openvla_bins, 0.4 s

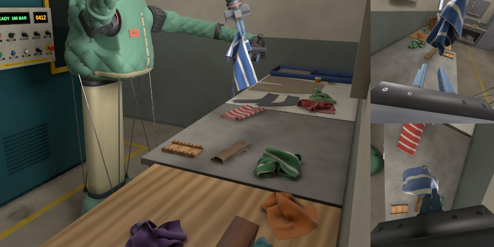R 264 -410 1621, 32 90 29, 95 -29 -14, 3. L 359 -330 1863, -26 61 -75, -96 -10 25, 29. Base. Camera 1393, 2 -95 -32

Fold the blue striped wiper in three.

128 126 127 127 114 126 12 128 130 128 125 128 129 67 128 128 128
